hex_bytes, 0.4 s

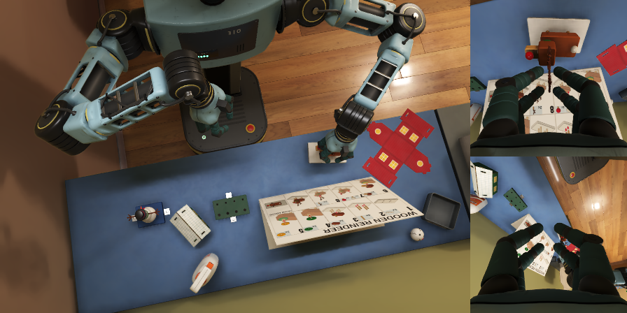R -33 752 228, 25 97 -7, 32 -1 95, 15, tips 18 -15 131, 19 16 131, -19 16 131, -19 -15 131. L 307 999 190, 1 97 -24, 100 -1 3, 13, tips 18 15 131, 19 -15 131, -19 -15 131, -19 15 131. Base. Camera 1869, 0 98 18, 100 0 0

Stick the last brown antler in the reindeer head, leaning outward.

800800800800800800DD580080080080080080080080080080080080080B7FE82280A80481BE09800800800800800800800800800800800800800800800
